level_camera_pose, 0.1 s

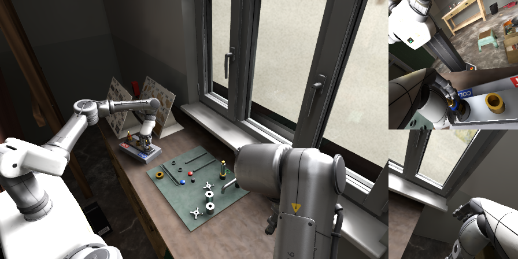R 194 466 307, 0 100 1, 96 0 27, 104, tips 9 -10 133, 25 112 135, 7 113 135, -11 113 131. L -317 824 1044, 0 100 -1, 26 1 97, 17, tips 15 -32 134, 27 -66 136, 7 -65 135, -11 -46 60. Base. Camera 1690, -3 57 82, 100 5 0
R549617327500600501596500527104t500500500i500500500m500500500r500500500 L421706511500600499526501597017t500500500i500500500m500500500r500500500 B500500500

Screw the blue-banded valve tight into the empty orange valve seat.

R548617327 L420706511500600499529501596016t500501500i500499500m500499500
